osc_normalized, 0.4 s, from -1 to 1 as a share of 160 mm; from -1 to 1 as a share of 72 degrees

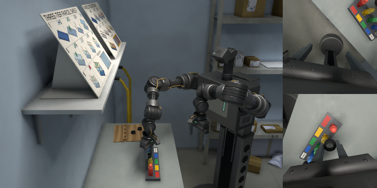R 588 -60 138, 0 0 -100, 94 33 0, 37. L 369 118 286, 0 0 -100, 0 -100 0, 110. Base. Camera 1267 1041 1060, -46 -80 -37, -87 50 -1

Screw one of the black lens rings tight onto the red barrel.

[0.047, 0.194, -0.063, 0.004, 0.001, 0.085, 0.43, 0.000, 0.000, 0.000, 0.000, 0.000, 0.000, -1.00, 0.000, 0.000, 0.000]
